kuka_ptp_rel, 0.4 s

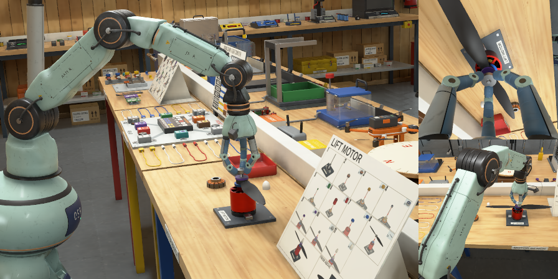R joints 14 38 73 2 62 -154, 577 -146 138, 0 -1 -100, -76 65 0, 21, tips 0 -18 146, 17 8 147, -16 10 146. Torso joints 292. Base. Camera 602 -1868 662, -6 97 -25, 100 5 -6

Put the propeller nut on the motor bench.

PTP_REL {A1 0.01, A2 -2.80, A3 -2.51, A4 -0.07, A5 5.31, A6 0.15}
GRIP(6.6)
SET_index({index_x -0.4, index_y 0.9, index_z 0.0})
